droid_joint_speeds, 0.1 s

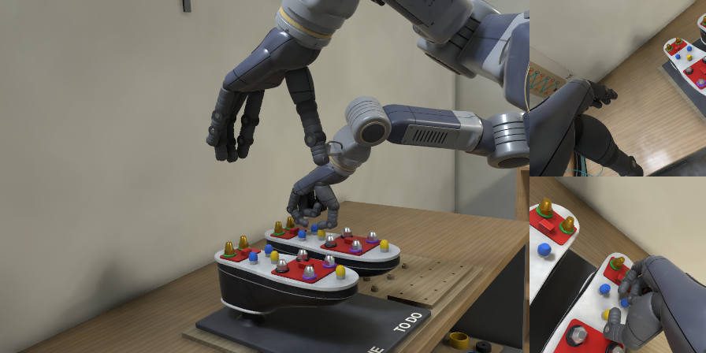R joints 24 64 -75 84 32 -78 53, 594 -79 162, 0 -1 -100, 100 0 0, 11, tips 18 28 106, 17 66 108, 6 43 73, -10 40 66, -21 39 59. L joints -44 103 57 123 -81 -104 -77, 393 266 380, 0 0 -100, -100 0 0, 96, tips 15 12 123, 21 -106 124, 4 -106 125, -13 -107 122, -28 -104 102. Torso joints 674. Base. Camera 2 747 482, 64 -74 -20, -77 -64 -6

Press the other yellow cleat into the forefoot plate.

[0.00, -0.08, -0.04, -0.07, -0.06, 0.09, 0.00, 0.88, 0.000, 0.000, 0.000, 0.000, 0.000, 0.000, 0.000, 0.000, 0.000, 0.000, 0.000, 0.000, 0.000, 0.000, 0.000, 0.00, -0.01, 0.02, -0.02, 0.02, 0.01, 0.02, 0.00, 0.000, 0.000, 0.000, 0.000, 0.000, 0.000, 0.000, 0.000, 0.000, 0.000, 0.000, 0.000, 0.000, 0.000, 0.000, -0.001, 0.000, 0.000, 0.00]
